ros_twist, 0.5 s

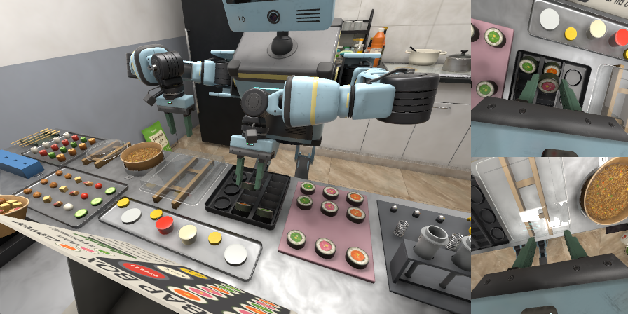R 412 -262 953, 1 0 -100, 0 -100 0, 56. L 516 17 892, 39 1 -92, 0 -100 0, 42. Base. Camera 948 187 1273, -76 -36 -54, -40 92 -5

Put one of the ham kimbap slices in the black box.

right_twist: {linear: {x: 0.000, y: 0.000, z: 0.000}, angular: {x: 0.00, y: 0.00, z: 0.00}}
right_gripper: {position: 0.056}
left_twist: {linear: {x: -0.002, y: -0.012, z: -0.001}, angular: {x: -0.01, y: -0.04, z: 0.00}}
left_gripper: {position: 0.040}
cmd_vel: {linear: {x: 0.000, y: 0.000}, angular: {z: 0.000}}
